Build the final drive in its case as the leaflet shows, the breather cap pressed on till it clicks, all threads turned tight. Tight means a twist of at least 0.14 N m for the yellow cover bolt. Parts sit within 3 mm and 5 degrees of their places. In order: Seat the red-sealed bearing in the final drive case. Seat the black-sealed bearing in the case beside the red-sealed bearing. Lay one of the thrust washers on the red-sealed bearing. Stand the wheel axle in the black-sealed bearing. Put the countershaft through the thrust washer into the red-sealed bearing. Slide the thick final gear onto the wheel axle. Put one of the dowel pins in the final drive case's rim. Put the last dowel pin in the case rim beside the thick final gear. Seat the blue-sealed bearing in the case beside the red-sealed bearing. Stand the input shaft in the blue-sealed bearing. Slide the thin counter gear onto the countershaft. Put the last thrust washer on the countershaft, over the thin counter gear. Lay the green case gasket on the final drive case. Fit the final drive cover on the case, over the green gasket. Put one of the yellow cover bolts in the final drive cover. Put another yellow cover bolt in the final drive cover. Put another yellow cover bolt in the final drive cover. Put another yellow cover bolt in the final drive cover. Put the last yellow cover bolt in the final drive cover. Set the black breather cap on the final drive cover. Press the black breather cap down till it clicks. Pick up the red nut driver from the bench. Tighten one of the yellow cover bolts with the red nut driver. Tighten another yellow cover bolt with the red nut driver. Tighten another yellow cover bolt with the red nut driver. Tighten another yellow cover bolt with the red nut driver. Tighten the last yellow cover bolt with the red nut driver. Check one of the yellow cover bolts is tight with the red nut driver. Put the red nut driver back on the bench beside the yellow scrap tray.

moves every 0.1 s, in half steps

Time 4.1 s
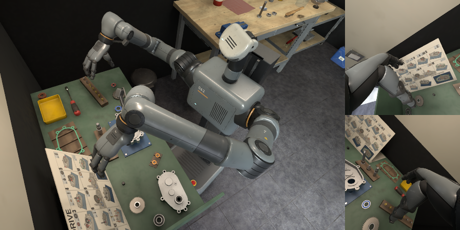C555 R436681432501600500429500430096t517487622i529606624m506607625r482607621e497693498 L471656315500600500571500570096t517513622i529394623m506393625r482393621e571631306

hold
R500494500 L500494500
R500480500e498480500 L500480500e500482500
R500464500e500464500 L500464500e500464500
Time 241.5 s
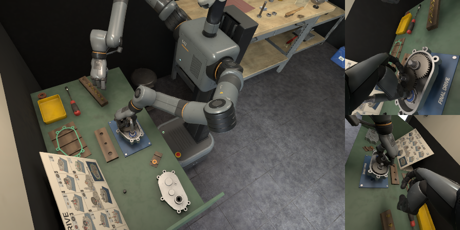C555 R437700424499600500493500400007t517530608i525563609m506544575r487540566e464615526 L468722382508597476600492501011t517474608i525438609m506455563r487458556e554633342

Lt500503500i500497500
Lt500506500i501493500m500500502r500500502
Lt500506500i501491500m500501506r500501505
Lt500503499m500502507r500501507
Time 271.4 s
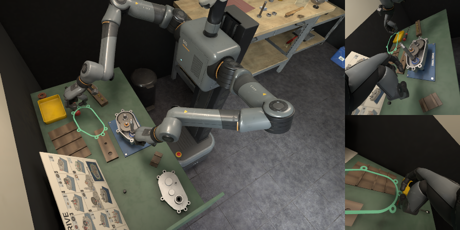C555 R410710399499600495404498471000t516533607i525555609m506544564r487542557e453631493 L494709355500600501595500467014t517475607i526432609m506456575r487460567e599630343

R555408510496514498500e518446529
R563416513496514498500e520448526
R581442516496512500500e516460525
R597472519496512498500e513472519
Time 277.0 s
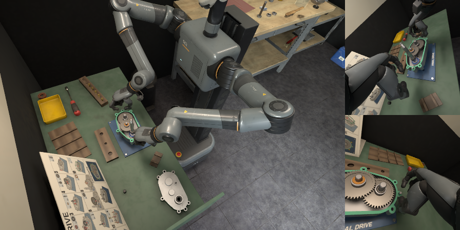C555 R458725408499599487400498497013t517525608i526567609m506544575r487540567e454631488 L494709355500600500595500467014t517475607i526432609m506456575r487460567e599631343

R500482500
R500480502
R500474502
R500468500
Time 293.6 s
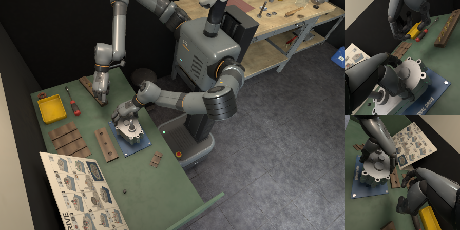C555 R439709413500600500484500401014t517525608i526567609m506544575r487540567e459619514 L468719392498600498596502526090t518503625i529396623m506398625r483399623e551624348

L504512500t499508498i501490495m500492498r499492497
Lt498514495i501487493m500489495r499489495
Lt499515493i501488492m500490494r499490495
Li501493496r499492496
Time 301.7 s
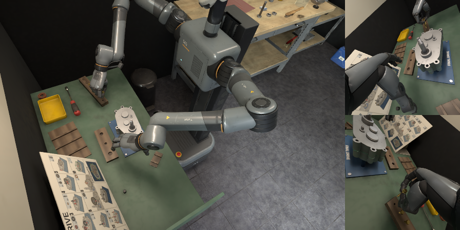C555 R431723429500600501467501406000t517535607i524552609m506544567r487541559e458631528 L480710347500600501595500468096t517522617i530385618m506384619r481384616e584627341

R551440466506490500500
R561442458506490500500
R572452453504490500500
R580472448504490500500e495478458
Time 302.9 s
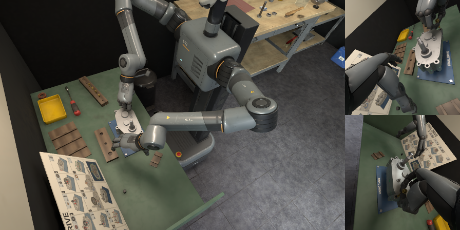C555 R469712404499600510484510402000t517535607i524552609m506544567r487541559e457621504 L480709347500600501595500468096t517522617i530385618m506384619r481384616e584627341

hold
hold
R500500500
hold
R500504500
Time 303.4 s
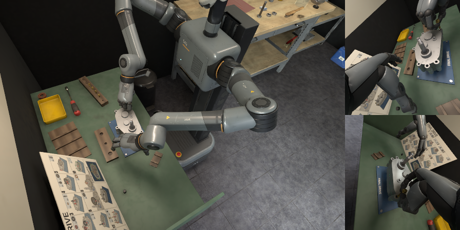C555 R469712404499600510484509402000t517535607i524552609m506544567r487541559e456622504 L480710347500600501595500468096t517522617i530385618m506384619r481384616e584627341

R500508502498500502500
R500508502
R500506502
R500504500
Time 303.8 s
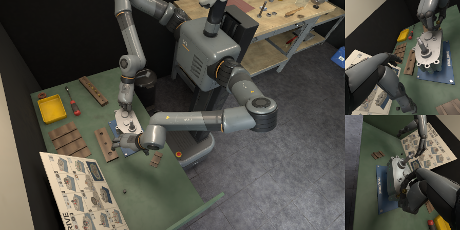C555 R469714405498600509483508402000t517535607i524552609m506544567r487541559e456623504 L480710347500600501595500468096t517522617i530385618m506384619r481384616e584627341

R500502498
R500500498498500500500
R500500498496500500500
R500502502492500497500
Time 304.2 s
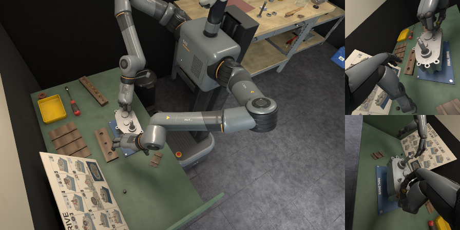C555 R469714404498600507484507402000t517536607i524551609m506544567r487541559e455624504 L480710347500600501595500468096t517522617i530385618m506384619r481384616e584627341

R500506504488500497500
R498510506482500497500
R497512508480500495500
R497516508482500495500i500498499
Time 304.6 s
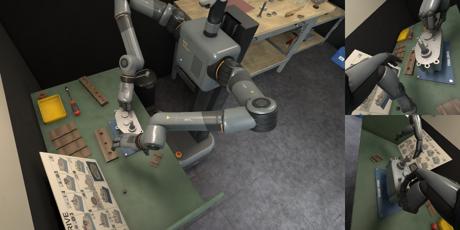C555 R469716405501600496484496401000t517537606i524549608m506544567r487541559e453631512 L480709347500600501595500468096t517522617i530385618m506384619r481384616e584627341

R500518504488500497500
R500516502t500499500i500503500m500500502r500500502
R496508498498500500500t500494501i501511501m500499505r500499505
Rt500491501i501515501m500499508r500500506
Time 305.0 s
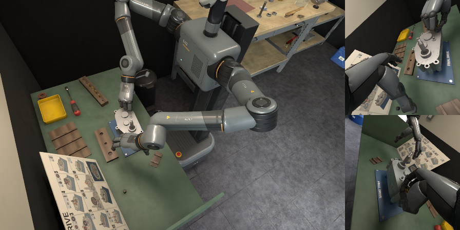C555 R469718405502599490484491402000t517536606i524552608m506544568r487541561e453637515 L480709347500600501595500468096t517522617i530385618m506384619r481384616e584627341

Ri501513501m500500506r500499505
Rm500501504
hold
Rm500500501
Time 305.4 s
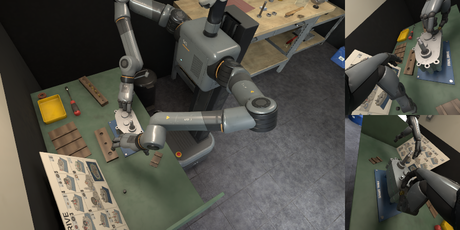C555 R469718405503599490484491402010t517528607i526565609m506544575r487540566e453637515 L480709347500600501595500468096t517522617i530385618m506384619r481384616e584627341

R500498500
R500494500
R500488500
R502484500
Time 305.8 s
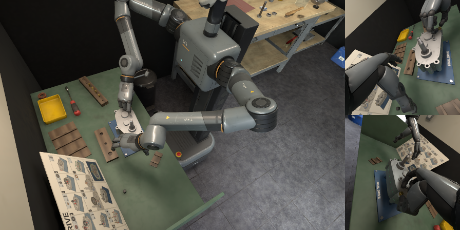C555 R469717405503599490484491402010t517528607i526565609m506544575r487540566e453636515 L480710347500600501595500468096t517522617i530385618m506384619r481384616e584627341

R502480500
R500476500
R500470500
R500468500e512466501
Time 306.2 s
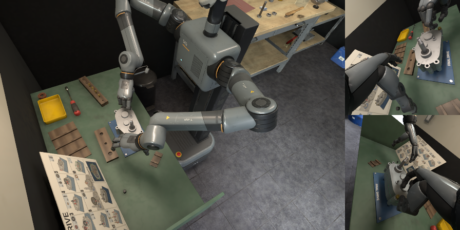C555 R469711405503599490484491402010t517528607i526565609m506544575r487540566e454632516 L480710347500600501595500468096t517522617i530385618m506384619r481384616e584627341

R500470502e512470503
R502482500
R502494500
hold
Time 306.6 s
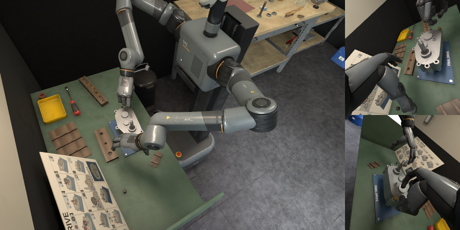C555 R469708405503599490484491402010t517528607i526565609m506544575r487540566e456628516 L480709347500600501595500468096t517522617i530385618m506384619r481384616e584627341

hold
R489504507500502500500
R479510514502502500500
R466518524502504500500
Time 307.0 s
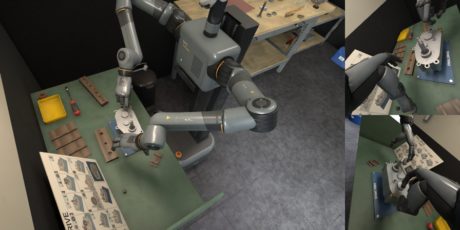C555 R466709407502600491483491402010t517528607i526565609m506544575r487540566e456628518 L480709347500600501595500468096t517522617i530385618m506384619r481384616e584627341

R453522533502506500500
R439530544504508500500
R428534549506510500500
R424538552506510500500e508502525
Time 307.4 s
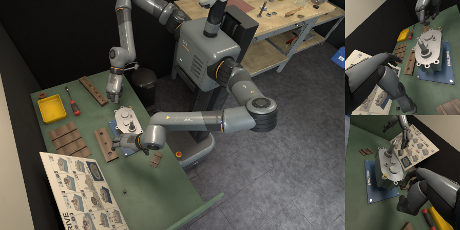C555 R452716417502600494476494403010t517528607i526565609m506544575r487540566e457630524 L480709347500600501595500468096t517522617i530385618m506384619r481384616e584627341

R422538554504508500500e508500523
R420538554504508502500e507502519
R420540556504510502500
R422538554504510500500
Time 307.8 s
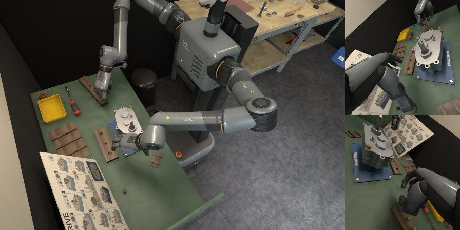C555 R434725429501600496470497405010t517528607i526565609m506544575r487540566e459631528 L480710347500600501595500468096t517522617i530385618m506384619r481384616e584627341

R428536551506510500500e499512508
R439528542506508502500e499516510
R449524534504506502500e499516508
R462516525502504502500e498512502
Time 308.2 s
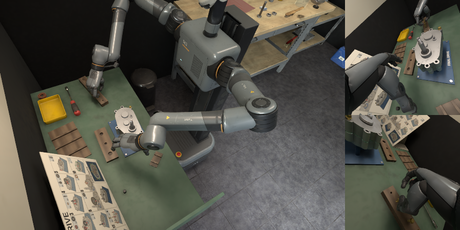C555 R421731438500600499465499406010t517528607i526565609m506544575r487540566e458633530 L480710347500600501595500468096t517522617i530385618m506384619r481384616e584627341

R475510516502504500500
R487506509
hold
hold
hold
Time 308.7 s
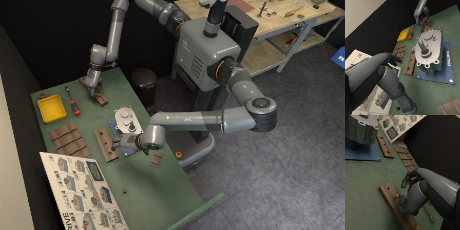C555 R419732439500600500464500407010t517528607i526565609m506544575r487540566e458634530 L480710347500600501595500468096t517522617i530385618m506384619r481384616e584627341

R502510500
R502522500
R502530502
R502532502
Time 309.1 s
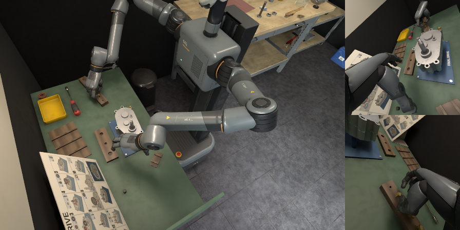C555 R419736440500600500464500407010t517528607i526565609m506544575r487540566e457637529 L480710347500600501595500468096t517522617i530385618m506384619r481384616e584627341

R500528502
R500520500
R500516500
R500514500
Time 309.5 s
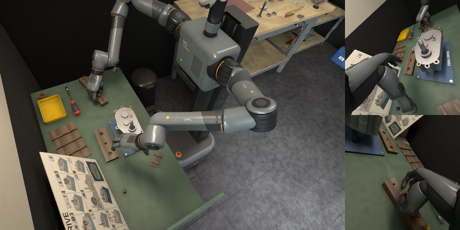C555 R419742440500600500464500407010t517528607i526565609m506544575r487540566e456641529 L480710347500600501595500468096t517522617i530385618m506384619r481384616e584627341

R500508500
hold
hold
Rt501502500i500498500
Rt500505500i499495500
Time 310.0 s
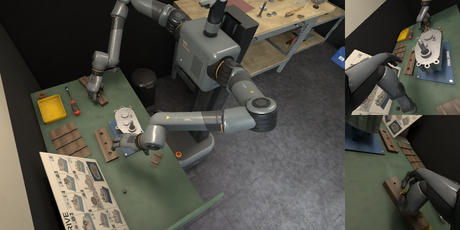C555 R419743440500600500464500407009t517528607i526564609m506544575r487540566e456642529 L480709347500600501595500468096t517522617i530385618m506384619r481384616e584627341

hold
Ri500495500
Ri499495500
Ri499495500
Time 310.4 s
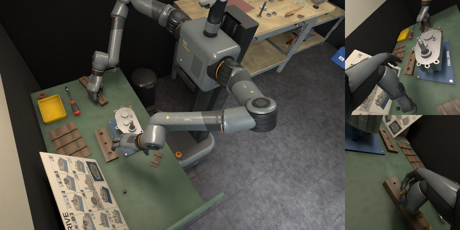C555 R419743440500600500464500407001t517533607i525558609m506544575r487540566e456642529 L480710347500600501595500468096t517522617i530385618m506384619r481384616e584627341

Rt500502500i499495500
Rt500503500i499495500
Rt500504500i499495500
Rt501500500i500499500
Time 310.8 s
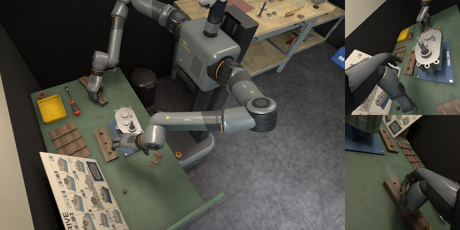C555 R419743440500600500464500407000t517535608i524553609m506544575r487540566e456642529 L480710347500600501595500468096t517522617i530385618m506384619r481384616e584627341

Rt501502499i500498498m500500499r500500499
Rt501502498m500500497r500500497
Rt501504498i500497498
Rm500500497r500500497
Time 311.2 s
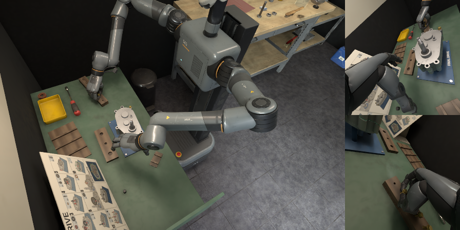C555 R419743440500600500464500407000t517535607i524552608m506544573r487540564e456642529 L480710347500600501595500468096t517522617i530385618m506384619r481384616e584627341

Rt500503499m500500497r500500497
R500494500m500500497
R500488500m500500497r500501498
R500484500
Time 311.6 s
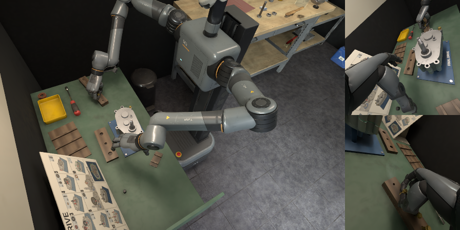C555 R419741440500600500464500407000t517536607i524552608m506544569r487540561e456641529 L480710347500600501595500468096t517522617i530385618m506384619r481384616e584627341

R500484502
R500482500
R502482500
R502478500
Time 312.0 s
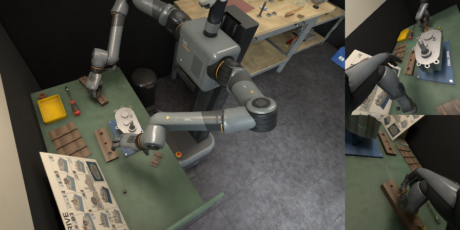C555 R419738440500600500464500407000t517536607i524552608m506544568r487541560e457638530 L480710347500600501595500468096t517522617i530385618m506384619r481384616e584627341

R500474500
R500470500
R500470500e507488509
R500480500e505494508
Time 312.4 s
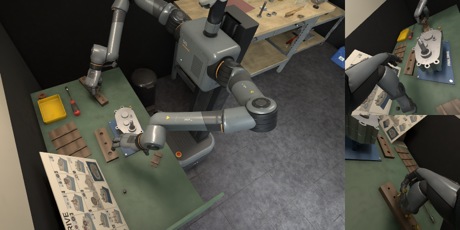C555 R419731440500600500464500407000t517536607i524552608m506544568r487541560e459635531 L480710347500600501595500468096t517522617i530385618m506384619r481384616e584627341

hold
R500498500
hold
hold
R507490492500498500500
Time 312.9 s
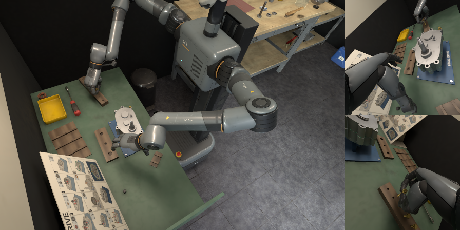C555 R419731440500600500464500407000t517536607i524552608m506544568r487541560e459634531 L480710347500600501595500468096t517522617i530385618m506384619r481384616e584627341

R511480485
R518468475502496502500
R524460468504494502500
R533448458504492500500
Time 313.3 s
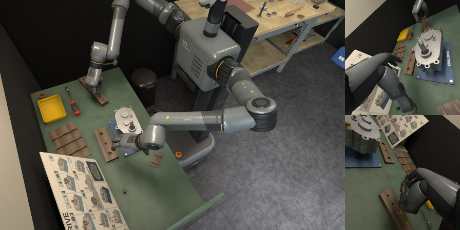C555 R423724435499600501466501406000t517536607i524552608m506544568r487541560e459632530 L480710347500600501595500468096t517522617i530385618m506384619r481384616e584627341

R540440451504490500500
R547442441506490500500
R551452432506490500500e493470453
R558472424506490500500e489476439
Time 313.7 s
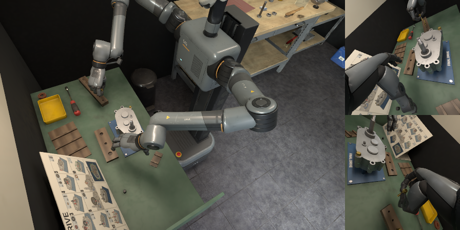C555 R433712422498600505474504404000t517536607i524552608m506544568r487541560e459626523 L480709347500600501595500468096t517522617i530385618m506384619r481384616e584627341

R562490420506490500500e485486431
R560498422504490500500e485494429
R554500428504492500500e489498431
R547500439502492500500e495496439
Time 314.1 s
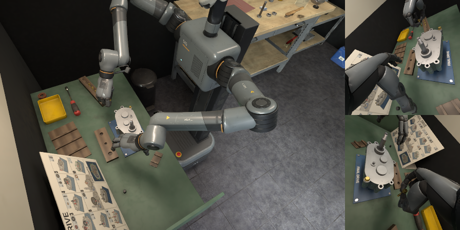C555 R446711406498600509480508402000t517536607i524552608m506544568r487541560e456624508 L480710347500600501595500468096t517522617i530385618m506384619r481384616e584627341

R540502453502492500500
R524504468
R513508483
R504504494
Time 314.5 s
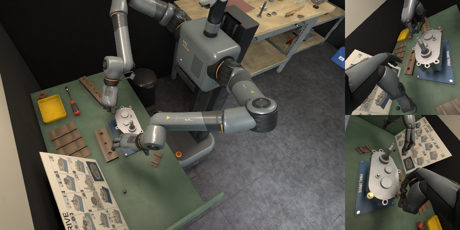C555 R452712398497599510484510402000t517536607i524552608m506544568r487541560e455624500 L480710347500600501595500468096t517522617i530385618m506384619r481384616e584627341

hold
R500500500
hold
hold
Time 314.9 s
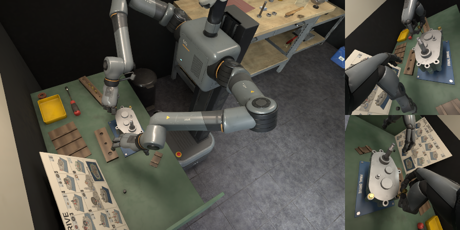C555 R452712398497599510484509402000t517536607i524552608m506544568r487541560e455624499 L480710347500600501595500468096t517522617i530385618m506384619r481384616e584627341

R500506502
R498510504
R498508504
R500504500
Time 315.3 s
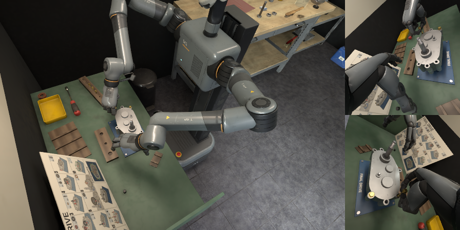C555 R452714398497599510484509402000t517536607i524552608m506544568r487541560e455625500 L480710347500600501595500468096t517522617i530385618m506384619r481384616e584627341

R500502498
R500502498
R500500498498500500500
R500500500496500500500
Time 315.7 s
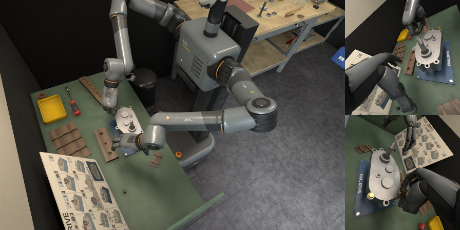C555 R452714398497600509484508402000t517536607i524552608m506544568r487541560e455625499 L480710347500600501595500468096t517522617i530385618m506384619r481384616e584627341

R500502502492500499500
R500506504488500497500m500500499
R500510506482500495500
R499512508478500496500m500500501
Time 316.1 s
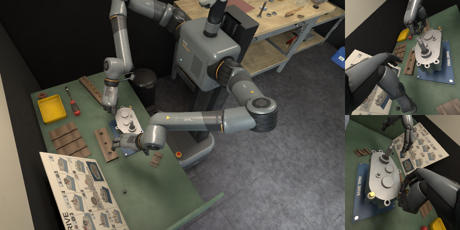C555 R452715398499600500484500401000t517537607i524551608m506544568r487541560e453629504 L480710347500600501595500468096t517522617i530385618m506384619r481384616e584627341

R500516506482500497500t501501500m500500501
R500518504488500497500r500500501
Rt500498501i500503501m500500502r500500502
R496508500t500494501i501510502m500500505r500499504
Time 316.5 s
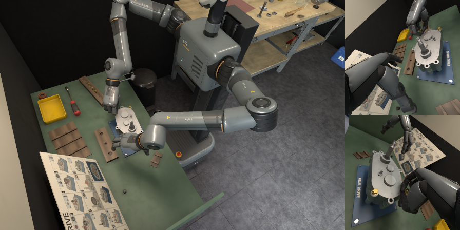C555 R452718399501600491484491402000t517536607i524551608m506544569r487541562e452636510 L480709347500600501595500468096t517522617i530385618m506384619r481384616e584627341

Rt500492501i501514502m500500506r500499505
Rt500493500m500500505
Rt500495501i501506500
Rt500497500r500500501
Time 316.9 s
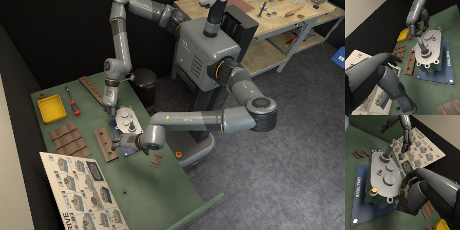C555 R451719399501600491484491402009t517528608i526564609m506544575r487540566e452636510 L480709347500600501595500468096t517522617i530385618m506384619r481384616e584627341

Rt500499500
R500498500
R500494500
R500488500
R502482500
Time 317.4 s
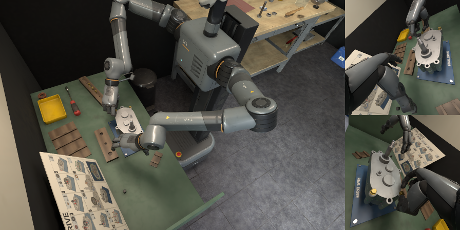C555 R451717399501600491484491402010t517528607i526564609m506544575r487540567e452635510 L480710347500600501595500468096t517522617i530385618m506384619r481384616e584627341

R502480500
R500476500e508474499
R500470500
R500468500
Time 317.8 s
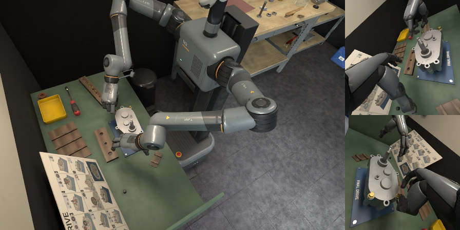C555 R452712399501600491484491402010t517528607i526564609m506544575r487540567e454630510 L480710347500600501595500468096t517522617i530385618m506384619r481384616e584627341

R500470500
R500482502
hold
R500500500
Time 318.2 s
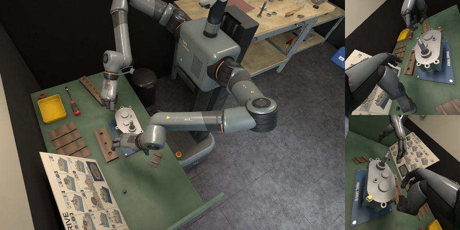C555 R452708399501600491484491402010t517528607i526564609m506544575r487540567e455627510 L480709347500600501595500468096t517522617i530385618m506384619r481384616e584627341

hold
R500500502i500501500
R493506510
R484510521500502500500
